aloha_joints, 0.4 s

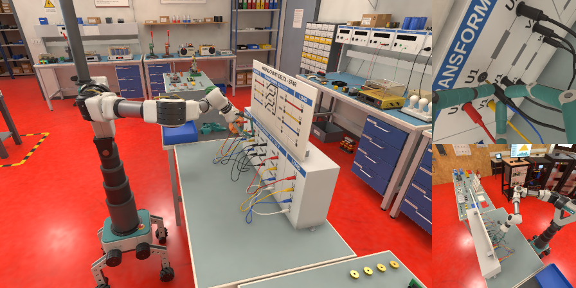R joints 98 43 -109 105 52 -62 -101, 755 -189 1028, 62 -4 -78, -78 5 -62, 15, tips 0 -21 200, 10 2 196, -10 1 196. Torso joints 394. Base. Camera 258 -1279 1619, 24 85 -48, 96 -28 -1
[1.711, 0.756, -1.902, 1.836, 0.904, -1.089, -1.759, 0.08, 0.000, -0.021, 0.200, 0.010, 0.002, 0.196, -0.010, 0.001, 0.196, 0.394, 0.000, 0.000, 0.000]

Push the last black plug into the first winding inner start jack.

[1.710, 0.743, -1.899, 1.798, 0.922, -1.070, -1.790, 0.00, 0.000, -0.020, 0.200, -0.008, -0.001, 0.190, 0.008, -0.001, 0.190, 0.394, 0.000, 0.000, 0.000]
